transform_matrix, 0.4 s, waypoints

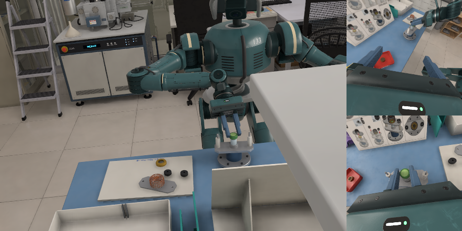R 538 -129 113, 81 6 -59, 7 -100 -1, 26. L 463 206 205, 32 -83 -46, -94 -34 -4, 110. Camera 1476 -317 719, -88 0 -48, 6 99 -10
right matrix: 0.585 0.070 0.808 0.538 0.034 -0.998 0.061 -0.129 0.810 -0.008 -0.586 0.113; gripper: 0.026
left matrix: 0.129 -0.939 0.319 0.463 -0.447 -0.342 -0.827 0.206 0.885 -0.036 -0.463 0.205; gripper: 0.110

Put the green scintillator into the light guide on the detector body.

right matrix: 0.586 0.069 0.808 0.539 0.034 -0.998 0.061 -0.129 0.810 -0.008 -0.587 0.109; gripper: 0.021
left matrix: 0.129 -0.939 0.319 0.463 -0.446 -0.342 -0.827 0.206 0.886 -0.036 -0.463 0.205
